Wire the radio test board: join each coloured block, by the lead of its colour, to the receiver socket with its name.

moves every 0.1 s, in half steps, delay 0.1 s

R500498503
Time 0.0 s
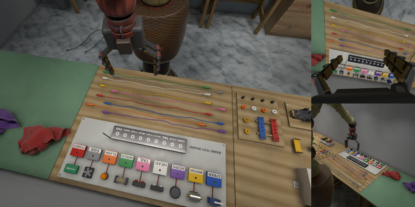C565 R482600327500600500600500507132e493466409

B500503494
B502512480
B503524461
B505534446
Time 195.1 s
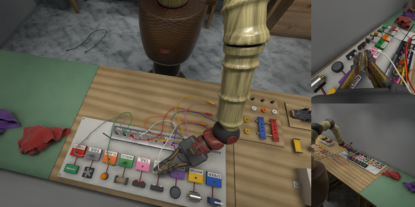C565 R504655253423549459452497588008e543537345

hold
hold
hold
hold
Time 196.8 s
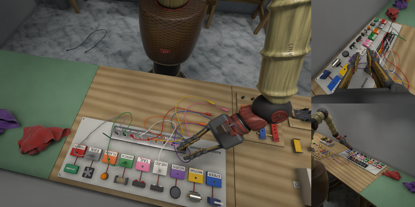C565 R528633269431567473464501593025e551511358

R572494589507566454500
R572508593503560453500
R573518594499552456500
R574530597495544458500
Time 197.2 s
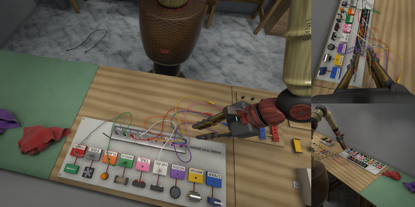C565 R543632286450586502505501600025e551503361

R577542597492538458500
R577548597491534460500
R576550594490530462500
R573550592489528466500
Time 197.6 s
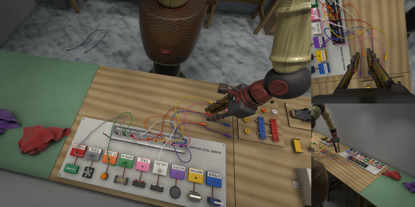C565 R558640305476597507532501595025e549495368

R567552585489526470500
R557548573490520479500
R544542560493516485500
R529532539497510491500
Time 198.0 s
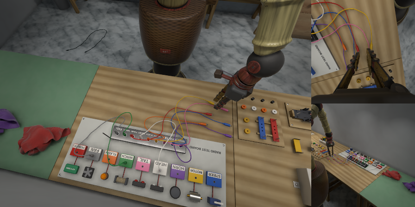C565 R571651322496600501547501588025e552493373

R517520524499506494500
R506508512
hold
hold
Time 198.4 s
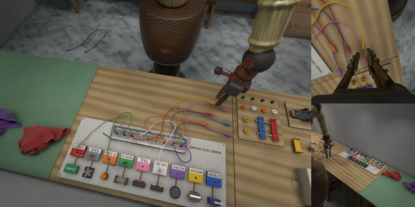C565 R576656327499600500552500586025e554495374

hold
hold
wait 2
R489508509500500500496
R478520518500502500500
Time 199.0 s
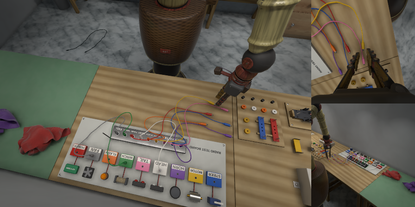C565 R576656327500600500552500586025e554494374

R466536528
R463542528498502499500
R471540524
R484528513
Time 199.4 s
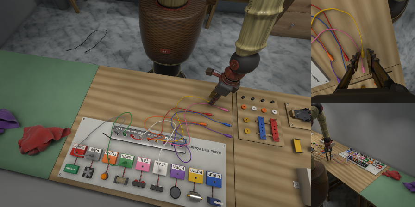C565 R569664332500600500553500585025e553498371

R495516504
R498508503
R498504503
R498506503
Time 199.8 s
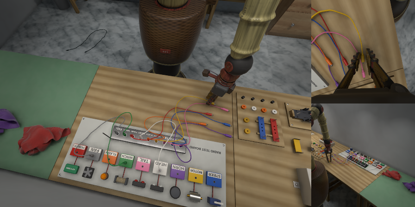C565 R568667333500600500553500585020e553500370

R498506503501500498480
hold
Re510508478
hold
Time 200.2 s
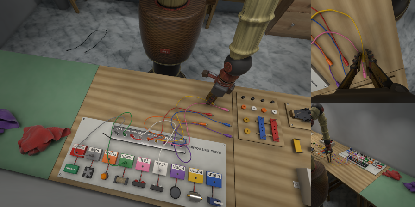C565 R568667332500600499553501585012e553501369

hold
hold
hold
hold
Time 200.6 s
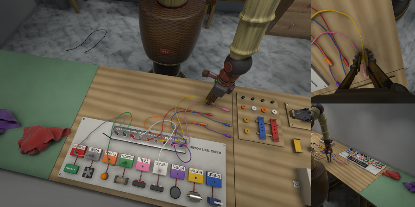C565 R568667332500600499553501585011e553500368

R500502507
R499492504
R497476501502500501500
R491450484504498505500
R485430465506496509500
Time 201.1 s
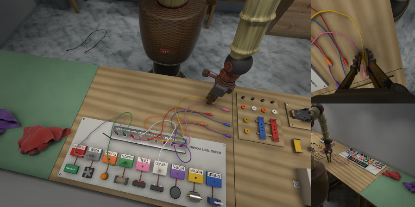C565 R568666332500600500553500585011e553499369

R476426440512492518500
R468430417515488527500
R460438397517486536500
R455446389519484540500
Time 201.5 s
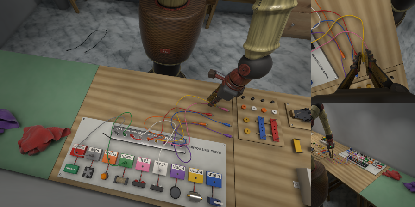C565 R564653321489599507548499588011e551495370

R453448385519482542500
R453448385518480544500
R455450386513480545500
R455456389511476544500
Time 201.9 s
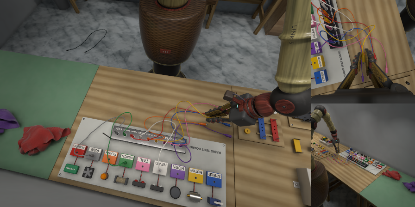C565 R556643298462591517538498593011e554508359

R457470393509468543500
R458484398508458542500
R461504405503446541500
R465514410498438538500
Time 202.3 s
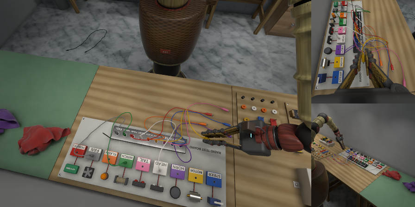C565 R547637276435575513519499598011e559527350

R470524416496438534500
R472528420493442527500
R480536428494448520500
R484540435494456515500
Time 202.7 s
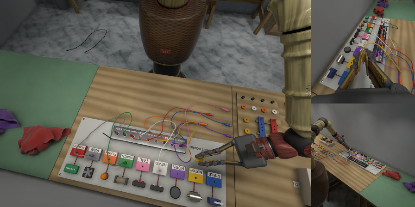C565 R541641259420558484480499598011e562538349

R490538447496466509500
R491534460495474507500
R493524471498480503500
R495514482499486502500
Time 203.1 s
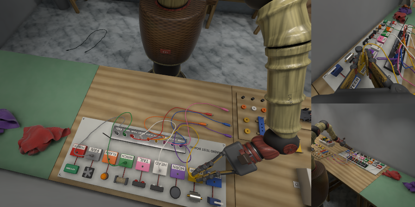C565 R539649247422551464457500590011e562545347

R498504492
hold
hold
hold
hold
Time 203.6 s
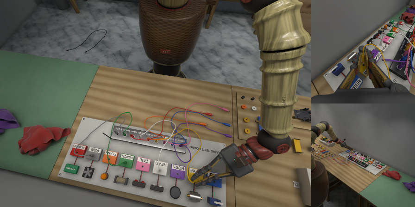C565 R538652245424550459452499588011e561546347

hold
R498508503
R498518503
R498520503
R499512502
R501508503
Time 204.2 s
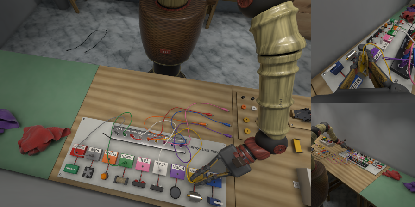C565 R538655245424550459452499588011e561549346

R501508506
R505508506
R509506508
R515506510
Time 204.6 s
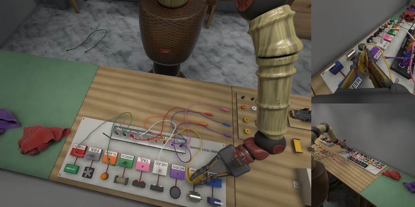C565 R538656245424549459452500588011e561551346

R518506512503498499500
R520506514
R518508512
R512506508
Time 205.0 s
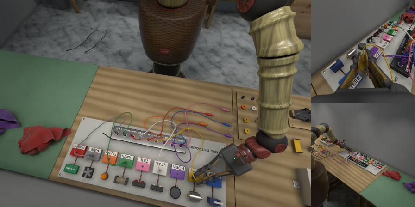C565 R540656246423548458452498588012e563552347

hold
R502504504
hold
hold
R499512504
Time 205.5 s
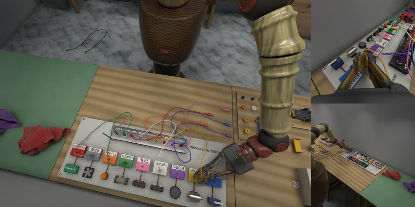C565 R542656246423549459452498588011e564552347

R498518503
R498524503
R499530504502500497500
R498528503
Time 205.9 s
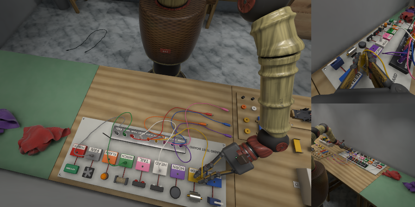C565 R542657246423548459452498588012e564553347

R496524502
hold
R498520503
hold
hold
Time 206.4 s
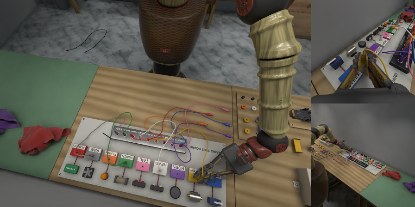C565 R542658246422548459452498588011e564555347

hold
R498506503
R498496503
R498494503
hold
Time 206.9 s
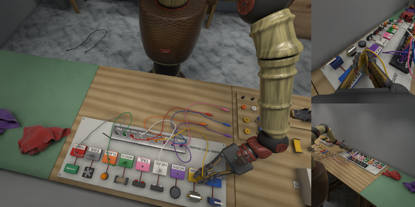C565 R542658246423549459452497588011e564554347

hold
R499496504498500499510
R499498504498500499507
hold
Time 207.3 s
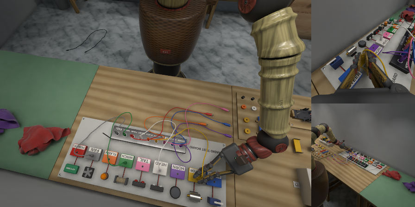C565 R542658246423550459452498588011e563552347

hold
hold
hold
hold
